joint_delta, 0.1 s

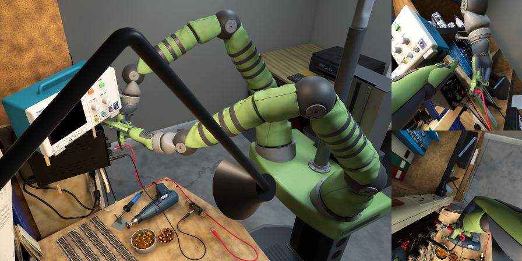R joints -15 23 -26 93 8 47 82, 689 -263 1149, 31 75 -58, 11 -64 -76, 0, tips 16 36 146, 14 56 145, 6 33 75. L joints -34 41 -5 97 -30 -22 9, 692 -201 1159, 43 -45 -79, -53 58 -62, 38, tips 63 -122 85, 27 -162 112, 4 -187 100. Torso joints 519. Camera 871 675 1848, -37 -73 -57, -89 45 0

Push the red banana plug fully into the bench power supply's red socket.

R503510502484503506500500t499513499i502484494m501500497 L506509509492488537511485t500500500i500500500m500530535 T499
